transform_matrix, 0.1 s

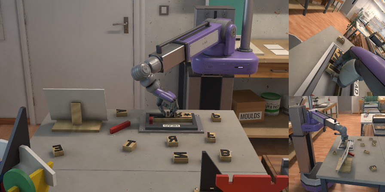R 521 -257 38, -1 4 -100, -3 100 4, 13, tips 15 34 121, 24 62 123, 7 62 122, -8 28 64, -17 31 56. Base. Camera 2043 -265 673, -94 -6 -34, -6 100 0
matrix: -0.999 -0.031 -0.010 0.521 -0.032 0.999 0.041 -0.257 0.009 0.041 -0.999 0.038; gripper: 0.013; thumb: 0.015 0.034 0.121; index: 0.024 0.062 0.123; middle: 0.007 0.062 0.122; ring: -0.008 0.028 0.064; little: -0.017 0.031 0.056
base: 0.000 0.000 0.000

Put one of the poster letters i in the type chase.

matrix: -0.999 -0.031 -0.009 0.521 -0.032 0.999 0.040 -0.256 0.008 0.040 -0.999 0.035; gripper: 0.000; thumb: 0.017 0.053 0.114; index: 0.022 0.051 0.120; middle: 0.005 0.053 0.119; ring: -0.008 0.028 0.063; little: -0.017 0.031 0.057
